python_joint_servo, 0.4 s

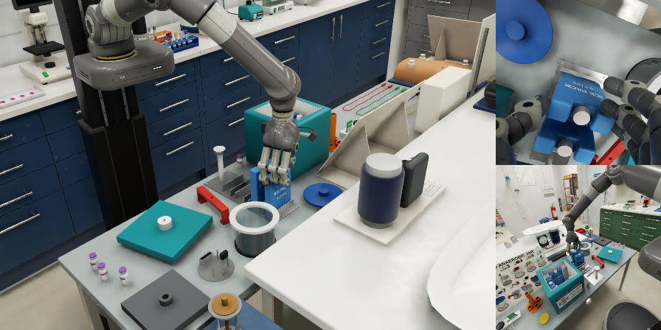R joints 1 62 31 83 -54 53 97, 651 210 147, 0 0 -100, 40 -92 0, 63, tips 0 -47 176, 30 39 178, 0 39 177, -30 55 178. Torso joints 918. Camera 1503 -564 868, -68 52 -52, 62 78 -4
arm.servo_j([0.020, 1.083, 0.547, 1.456, -0.939, 0.933, 1.693])
arm.gripper.move(0.063)
arm.move_thumb(0.000, -0.047, 0.176)
arm.move_index(0.030, 0.039, 0.178)
arm.move_middle(0.000, 0.039, 0.177)
arm.move_ring(-0.030, 0.055, 0.178)
torso.move(0.918)

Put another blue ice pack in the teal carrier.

arm.servo_j([0.028, 1.047, 0.555, 1.474, -0.927, 0.951, 1.680])
arm.gripper.move(0.044)
arm.move_thumb(0.000, -0.037, 0.174)
arm.move_index(0.030, 0.038, 0.178)
arm.move_middle(0.000, 0.038, 0.178)
arm.move_ring(-0.030, 0.039, 0.177)
